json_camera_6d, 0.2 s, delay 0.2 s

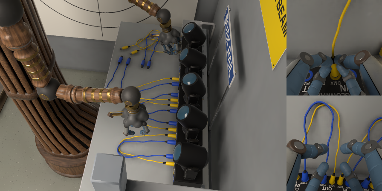R -31 160 1385, 7 56 82, 66 -64 38, 43, tips 0 -31 179, 32 0 179, 1 31 179, -31 0 179. L 194 -288 1804, 28 59 76, -56 -55 63, 10, tips 0 13 176, 12 -5 174, 4 -17 175, -13 7 173. Base. Camera 1391, 2 -57 -82
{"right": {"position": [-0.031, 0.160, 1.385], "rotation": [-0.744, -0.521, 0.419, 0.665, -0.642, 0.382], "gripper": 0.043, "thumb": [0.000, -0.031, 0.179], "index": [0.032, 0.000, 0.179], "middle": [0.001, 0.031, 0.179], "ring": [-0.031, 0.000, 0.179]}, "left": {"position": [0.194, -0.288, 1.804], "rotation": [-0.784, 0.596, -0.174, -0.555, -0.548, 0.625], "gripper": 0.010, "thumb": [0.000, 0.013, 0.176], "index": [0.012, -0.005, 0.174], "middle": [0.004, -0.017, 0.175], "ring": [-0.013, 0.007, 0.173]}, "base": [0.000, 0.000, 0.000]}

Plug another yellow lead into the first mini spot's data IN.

{"right": {"position": [-0.030, 0.160, 1.386], "rotation": [-0.744, -0.521, 0.419, 0.665, -0.642, 0.382], "gripper": 0.043, "thumb": [0.000, -0.031, 0.178], "index": [0.032, 0.000, 0.178], "middle": [0.000, 0.031, 0.179], "ring": [-0.031, 0.000, 0.179]}, "left": {"position": [0.210, -0.292, 1.799], "rotation": [-0.779, 0.605, -0.166, -0.553, -0.538, 0.636], "gripper": 0.000, "thumb": [0.000, -0.015, 0.155], "index": [-0.024, 0.003, 0.145], "middle": [-0.001, 0.020, 0.146], "ring": [0.017, -0.003, 0.149]}, "base": [0.000, 0.000, 0.000]}
